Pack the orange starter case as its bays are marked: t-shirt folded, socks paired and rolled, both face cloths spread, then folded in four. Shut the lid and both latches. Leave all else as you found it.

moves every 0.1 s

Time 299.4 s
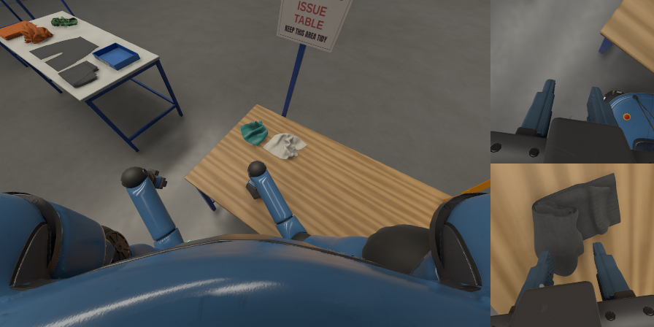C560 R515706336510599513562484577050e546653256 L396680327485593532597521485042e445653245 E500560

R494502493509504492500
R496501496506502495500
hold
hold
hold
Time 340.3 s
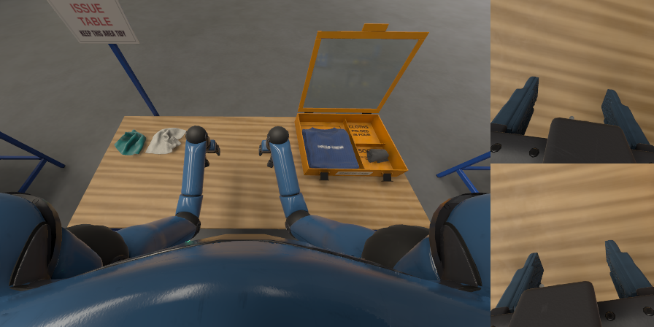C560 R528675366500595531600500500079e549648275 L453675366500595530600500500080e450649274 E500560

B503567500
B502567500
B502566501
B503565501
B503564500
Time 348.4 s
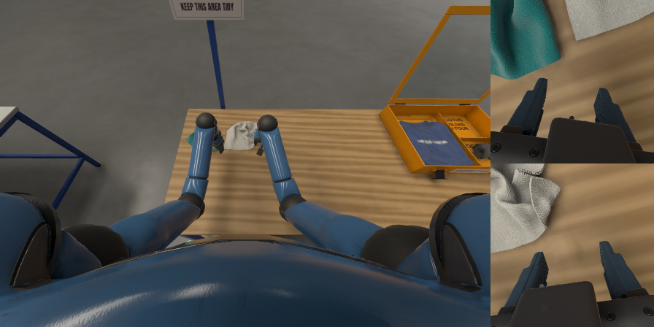C560 R520673380504594533599500489066e539643288 L460676375500598517581510442060e450643289 E500560

R495499510501502500496 L505501506498514502497
R496499510501503500500 L505501507499514502500
R496500510500503500500 L505502507499513502500
R496499510500503500500 L505502506499513502500
R496499510501503500496 L504502506499514502495
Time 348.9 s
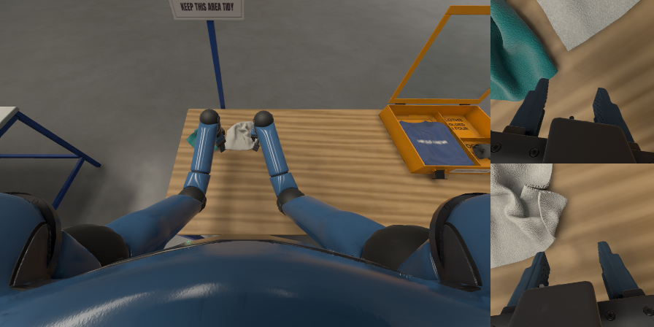C560 R518673385506594533599500484062e537640292 L463677378500599515563511423057e451640293 E500560

R496500510501503500500 L504502506499514502500
R496501509501503500500 L505502507499513501500
R496501509501503500500 L504503506499513501500
R497501510501503500497 L504504506498513501496
R497502509501503500500 L504504506498514501500
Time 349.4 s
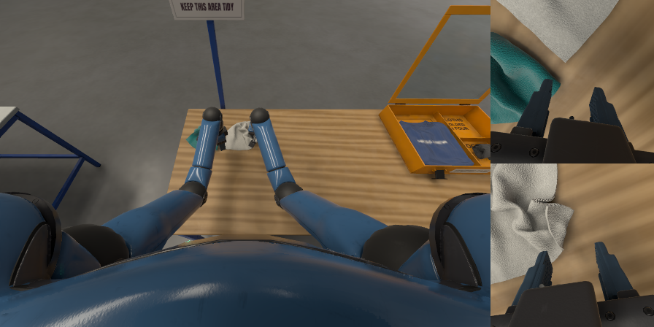C560 R516673391508594534598500478055e535637297 L465679382501599512541510409048e452637298 E500560

R496503509501503500500 L504505506498514501500
R497503509500503500500 L504506507498513501500
R497504509500503500500 L504506507498513501496
R497504510501503500500 L504507506498513501500
R497505509501503499496 L504507506497513501500
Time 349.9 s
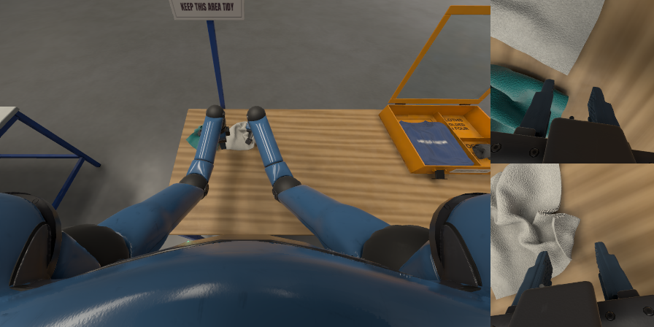C560 R514675395510593534596500473055e533633301 L467682385501600507518507402044e453633303 E500560

R498505509501503499500 L504507506497513501500
R498505509501504500495 L503507506497513501496
R498505509501504500500 L503508506497513501500
R498505508501503500500 L503508505497513501500
R498503504 L502504503
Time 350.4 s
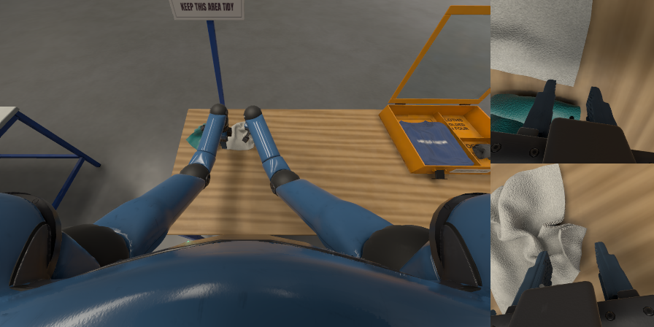C560 R513679401513593535594500466055e531629305 L469687389500600500490500400040e455627310 E500560

R499500501 L501500501500502500500
hold
hold
hold
hold
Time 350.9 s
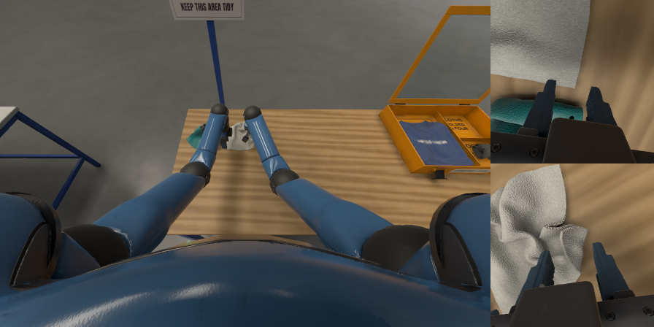C560 R513679401513593535594500466050e531629305 L470687389500600500489500401040e455626310 E500560

hold
R500500500 L500500500
R500502501 L500502500
R501506503 L501505501
R502509504 L501507502
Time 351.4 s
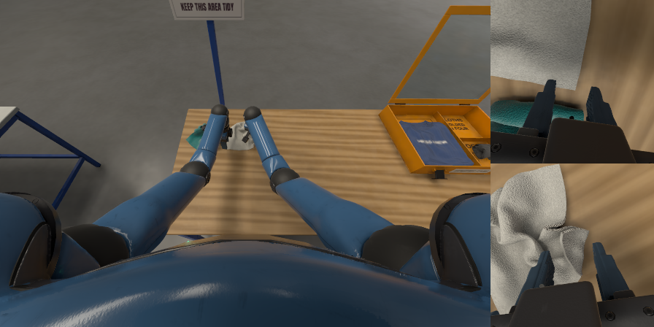C560 R513681402513593535594500466050e531628306 L470689390500600500489500401040e455626311 E500560

R503511504 L501507503
R503511504 L501507502
R502510504 L501507502
R502509504 L501507502
R502509504 L500507502
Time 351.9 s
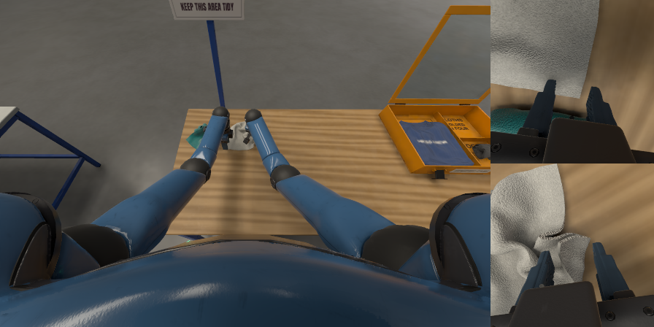C560 R514686405513593535594500466050e531626308 L470693391500600500489500401040e456624313 E500560

R502510504 L500508501
R502511504 L501508502
R501508503 L501505502
hold
hold
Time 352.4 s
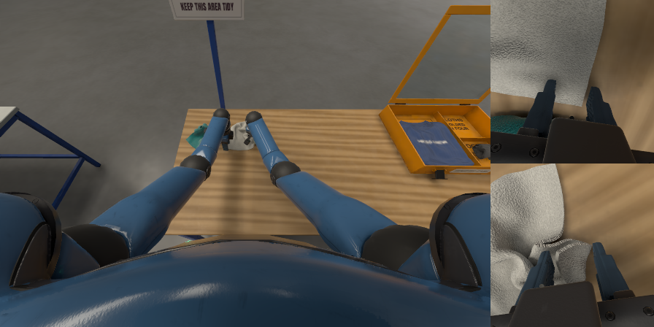C560 R515691406513593535594500466050e531624310 L470696391500600500489500401040e456622314 E500560

hold
hold
hold
hold
R501499501 L501500500
R501499501 L501500500
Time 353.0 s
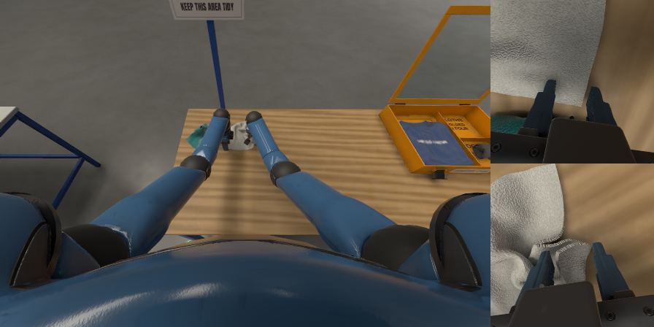C560 R515690406513593535594500466050e531624310 L470696392500600500489500401040e456622314 E500560

R500499501500501500500
R500500500
hold
R500500500500500500491 L500500500
L500500500502501500500
R499500499500500501483 L500500500503501500500
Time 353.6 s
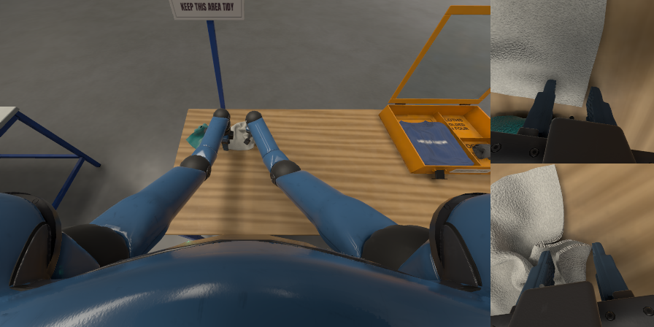C560 R515691407513593535594500465042e531623311 L471696392500600501488501401040e456622314 E500560

R499500499 L500500499504500500500
R499500499500499500491 L499499499504500500500
L499501499503500500500
R499500500500500500490 L499500500502500499500
R500501500500500500490 L500500500502500499500
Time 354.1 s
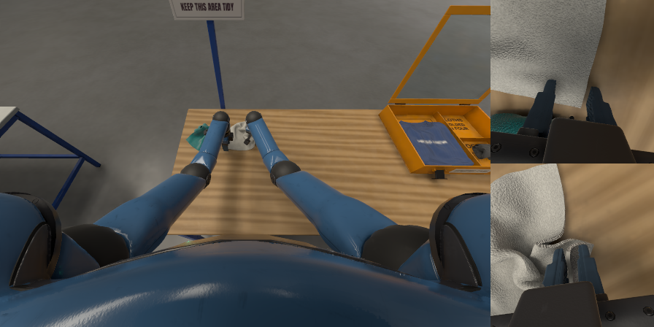C560 R515691406512593535594500466017e531624310 L470697392501600507488507401040e455627309 E500560

hold
hold
R500499500500500500495
hold
R500499500500500500495
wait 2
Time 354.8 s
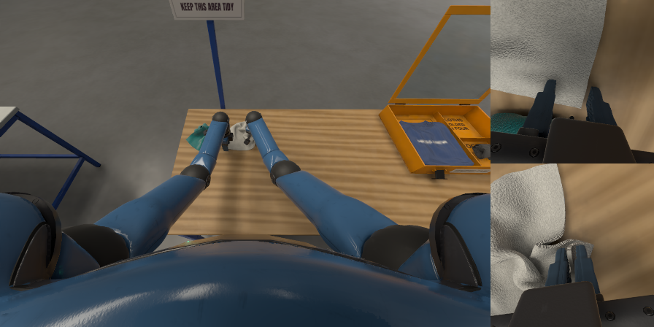C560 R515691406512593535594500466012e531624310 L470697392501600508488508401040e455628309 E500560

R500500499
R500500499500500500495
hold
hold
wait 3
L500501500
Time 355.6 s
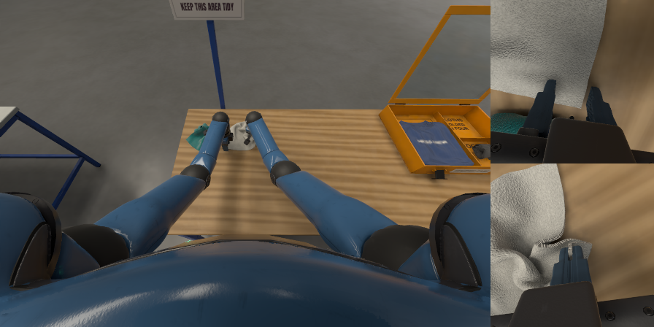C560 R515691406512593535594500466003e531624310 L470697392501600508488508401040e455628309 E500560

L500502500
L500503500
L500503500
L500504500
hold
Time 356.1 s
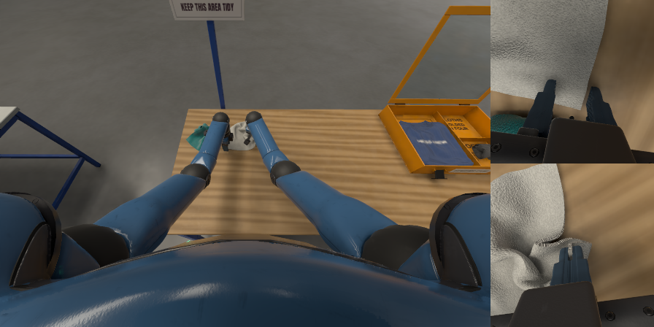C560 R515691407512593535594500466003e531624311 L470697392501600508488508401040e455627310 E500560

L500503500500500500496
L500503501
L500503502500500500492
hold
L500503503501500500487
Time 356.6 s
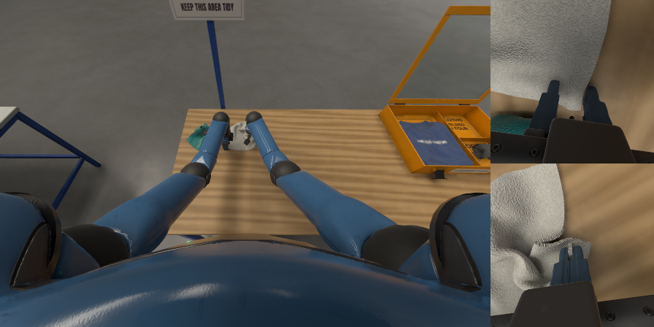C560 R515691406512593535594500466003e531624311 L470697393501600508488508401028e456626310 E500560

L500502502
L500503502500500500496
L500503502
L500503501500500500496
L500503502
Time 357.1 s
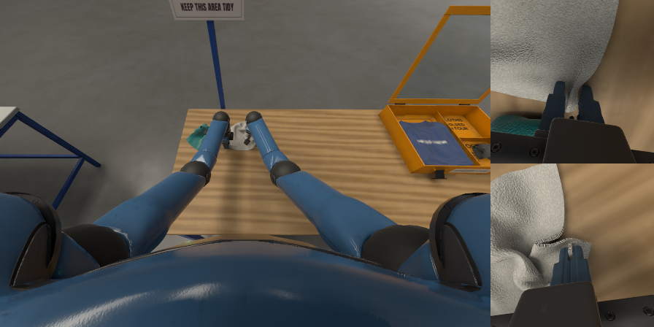C560 R515691406512593535594500466003e531624311 L471698394501600509488509401020e456625311 E500560

L500503501499500500496
L500504501
L500504501500500500496
L500504501
L500503501499500500494
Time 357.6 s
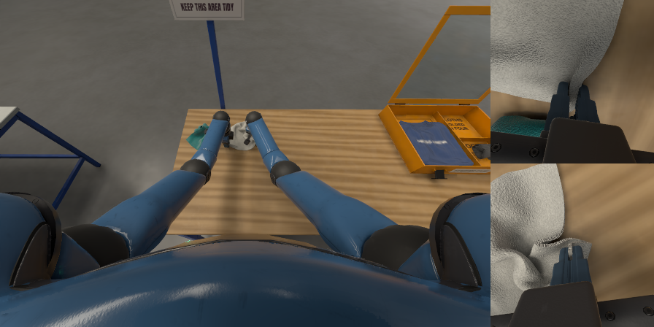C560 R515691406512593535594500466003e531624311 L471697395501600509488509401012e456624312 E500560

L500504502499500500494
L500504502
L500504502
L500503502
hold
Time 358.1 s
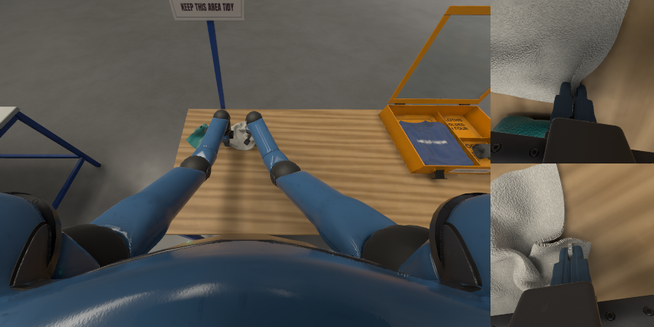C560 R515691407512593535594500466003e531624311 L471697396501600509488509401007e456622315 E500560

hold
hold
hold
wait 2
R502495500500504501500 L500496499500499500500
R504490499501507503500 L500490498501499501500
